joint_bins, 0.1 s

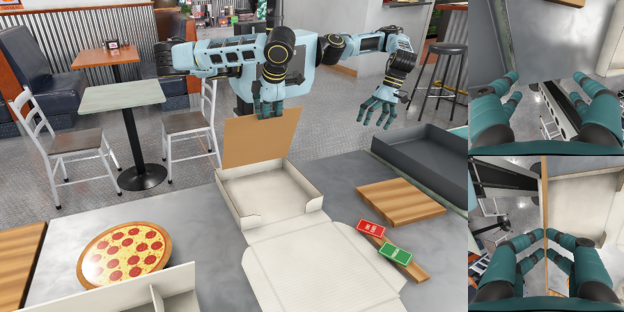R joints 111 45 -96 98 -53 110 -120, 383 -180 291, -41 2 -91, 91 -3 -42, 0, tips 18 -9 128, 19 6 128, -19 6 128, -19 -8 129. L joints 60 96 -62 134 -73 74 -54, 330 267 161, 0 -34 -94, 0 -94 34, 81, tips 19 49 131, 19 -48 131, -19 -48 131, -19 48 131. Torso joints 687. Base. Camera 1133 -508 622, -83 25 -50, 32 95 -5

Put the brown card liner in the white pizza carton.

129 128 127 128 129 128 127 0 128 128 128 128 128 128 128 128 128 128 129 127 128 128 128 128 128 128 128 185 128 128 128 128 128 128 128 128 128 128 128 128 128 128 128 128
